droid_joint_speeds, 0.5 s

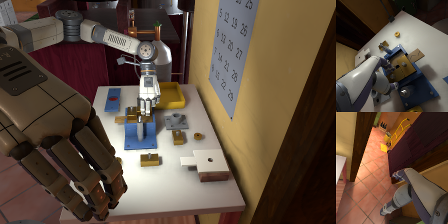R joints 97 13 -57 78 55 -106 52, 624 -35 399, 0 0 -100, 100 0 0, 96, tips 15 -12 123, 21 106 124, 4 106 125, -13 107 122, -28 104 102. L joints 78 91 -90 86 119 -69 -75, 414 544 77, -8 14 -99, -47 87 16, 29, tips 15 -25 124, 24 -69 125, 7 -70 125, -10 -40 58, -21 -40 52. Torso joints 638. Base. Camera 785 -161 598, -30 77 -56, 92 38 3

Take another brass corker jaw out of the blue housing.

[0.00, 0.00, 0.00, 0.00, 0.00, 0.00, 0.00, 0.00, 0.000, 0.000, 0.000, 0.000, 0.000, 0.000, 0.000, 0.000, 0.000, 0.000, 0.000, 0.000, 0.000, 0.000, 0.000, 0.07, 0.03, 0.12, 0.04, -0.04, -0.16, 0.09, 0.85, 0.000, 0.000, 0.000, 0.000, 0.000, 0.000, 0.000, 0.000, 0.000, -0.001, -0.002, -0.002, -0.001, -0.002, -0.002, 0.000, 0.000, 0.000, 0.000]
